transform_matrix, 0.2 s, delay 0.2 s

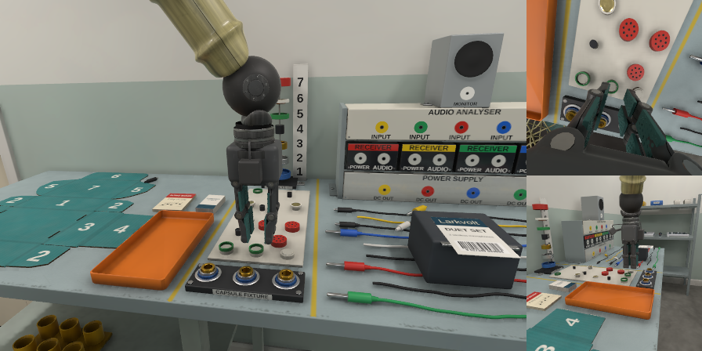R 467 -575 66, -1 -1 -100, -45 -89 1, 26. Base. Camera 5 -450 316, 91 -27 -31, -29 -96 -3
matrix: 0.891 -0.455 -0.013 0.467 -0.455 -0.890 -0.009 -0.575 -0.008 0.014 -1.000 0.066; gripper: 0.026
base: 0.000 0.000 0.000

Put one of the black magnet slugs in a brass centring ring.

matrix: 0.890 -0.455 -0.008 0.543 -0.456 -0.890 -0.007 -0.560 -0.004 0.009 -1.000 0.053
